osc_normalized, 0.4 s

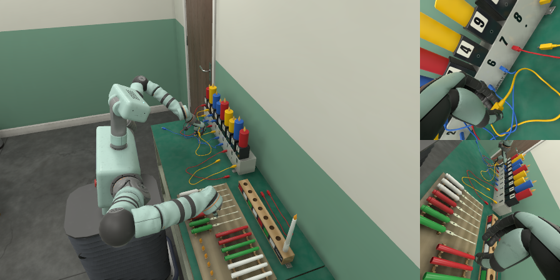R 380 -332 239, 18 -9 -98, 43 90 0, 21, tips 13 22 104, 20 56 105, 6 56 105. L 513 340 121, 2 19 -98, -100 9 0, 8, tips 12 -28 104, 20 -48 105, 5 -49 105. Base. Camera 143 -944 1076, 26 76 -60, 95 -32 0

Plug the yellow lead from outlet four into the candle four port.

[0.000, 0.000, 0.000, 0.000, 0.000, 0.000, 0.48, 0.000, 0.000, 0.000, 0.000, 0.000, 0.000, 0.000, 0.000, 0.000, 0.066, -0.047, 0.015, 0.002, 0.005, -0.380, 1.00, 0.000, 0.001, 0.001, 0.000, 0.000, 0.000, 0.001, 0.006, 0.001, 0.000, 0.000, 0.000]
